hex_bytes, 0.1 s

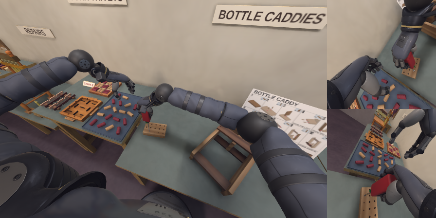R -101 456 384, -7 100 -1, -79 -5 61, 32, tips -5 22 121, 23 65 124, 5 73 124, -12 71 122, -27 68 109. L -195 360 439, 1 100 0, -75 0 -66, 59, tips 15 -10 124, 21 -83 125, 4 -83 125, -13 -83 121, -27 -86 109. Base. Head 20 47. Camera 672, 0 73 68, 100 0 0

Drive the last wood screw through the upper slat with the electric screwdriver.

7FE7F3827800800800D36800800800800800800800800800800800800800800800800800800800800800635800800800800800800800800800800800800800800800800800800800800
